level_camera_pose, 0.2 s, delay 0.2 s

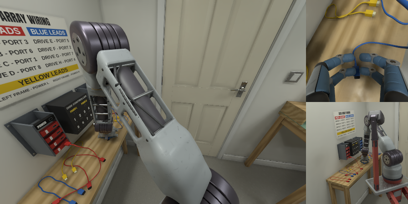R -306 578 530, -26 83 49, 96 16 23, 9, tips 18 -13 131, 18 13 130, -18 13 131, -18 -10 129. Base. Camera 1414, 0 51 86, 100 0 0
R424644383474583549596516523009t500500500i500500500m500500500r500500500 B500500500

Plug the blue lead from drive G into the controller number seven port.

R422645382474583550596516523010t500499500r500491507
